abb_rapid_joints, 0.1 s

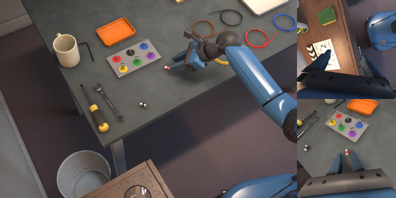R joints 99 2 96 31 -68 131, 110 -702 43, 39 -55 -74, -81 -58 0, 29. L joints -37 16 107 3 -110 93, 451 -77 150, 14 -17 -97, -80 56 -22, 94. Torso joints 760. Camera 624 -273 989, -32 -35 -88, -76 65 2
T_ROB_R: MoveAbsJ [99.0,2.1,95.7,30.6,-68.0,131.2], vmax, fine, tool0;
T_ROB_R: g_MoveTo 29.1;
T_ROB_L: MoveAbsJ [-36.8,16.2,106.8,3.2,-110.3,92.6], vmax, fine, tool0;
T_ROB_L: g_MoveTo 94.0;
Set_torso [759.9];

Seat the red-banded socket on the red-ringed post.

T_ROB_R: MoveAbsJ [98.9,2.2,95.5,30.6,-67.9,131.2], vmax, fine, tool0;
